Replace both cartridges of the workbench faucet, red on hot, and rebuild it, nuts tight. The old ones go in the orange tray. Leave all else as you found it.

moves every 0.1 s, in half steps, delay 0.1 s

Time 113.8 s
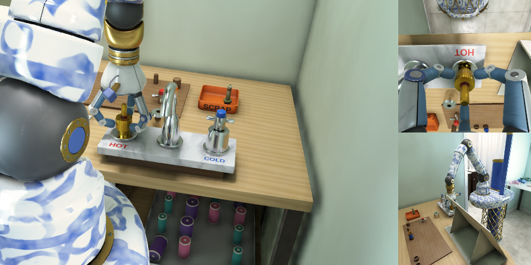C531 R469614436500600500406500535038t500472633i523513632m476513633e475488384

R500500500500392500500t500506500i496498500m504498500
R501500498500400500500m504498500e539508497
R502500499500438500500t500504500i496498500m504498500
R500500500500478500500t500499499i499499499m502499499
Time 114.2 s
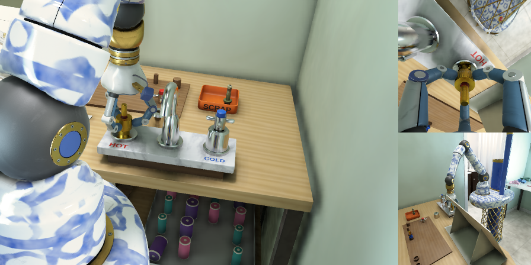C531 R469614436500600500402500479031t500478633i520512632m479512633e482489384

Rt500502498i495497497m506497496
R500500500500500500500t500505496i491495494m510495493
Rt500507496i490495494m511494493
Ri491495495
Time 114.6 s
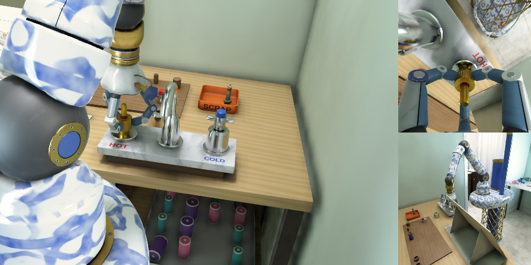C531 R469614436500600500403500477028t500478631i519511631m481511632e482490384

Rm510495495
hold
hold
R502496501
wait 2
R502496499500546500500
R502498499500590500500
R500498500500608500500m509493493
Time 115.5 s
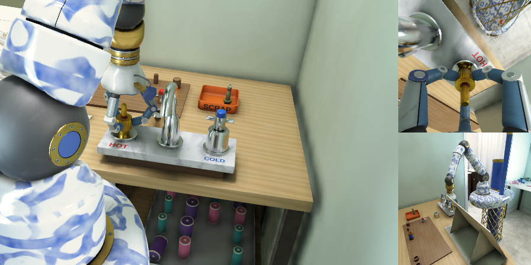C531 R469614436500600500400500499028t500479632i519511632m481512632e479489384

R500498500500610500500m509493494
R500498500500610500500
R502498501500608500500
R502498501500608500500
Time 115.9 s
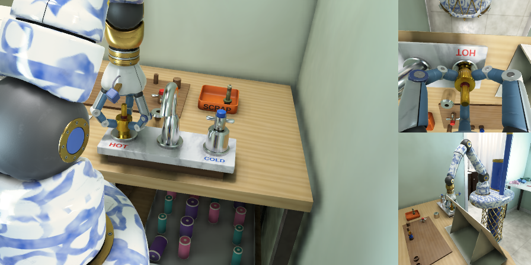C531 R469614436500600500431500572028t500478632i520511632m481511632e473488385

R500498500500608500500
R502498501500608500500
R502498501500608500500
R500498500500608500500
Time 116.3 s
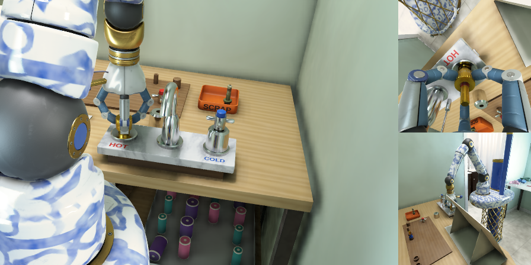C531 R469614436500600500504500600028t500478632i520510632m481511632e467487386

R500498500500608500500
R500498500500608500500
R500498500500608500500
R500498500500608500500
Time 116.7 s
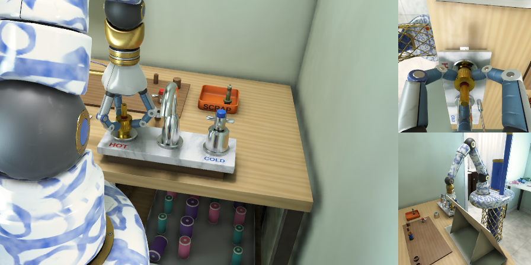C531 R469614436500600500581500558028t500477632i519510632m481511632e461487386

R500498500500608500500
R500498500500608500500
R500498500500608500500
R500498500500608500500t500506497i489497494m507493494
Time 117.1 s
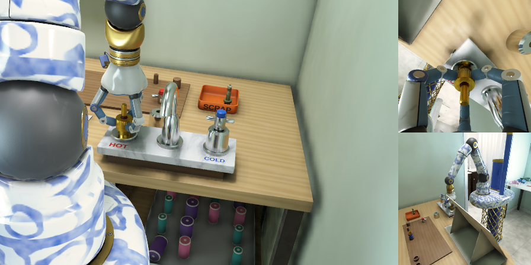C531 R469614436500600500598500482028t500477632i521509632m482512632e454488387

R500498500500604500500
R501498498498580499500i488501494m506488494
R500500500498552499500t500505498i491501496m504490496
R500500500500498500500t500505497i489501495m505489495
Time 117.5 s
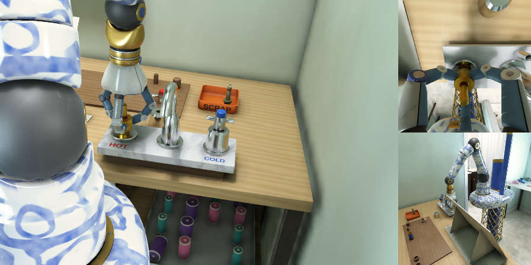C531 R469614436500600500571500430028t500477632i520508631m482514632e449489387

Rm505488495
Ri489501495
Rt500506497
hold
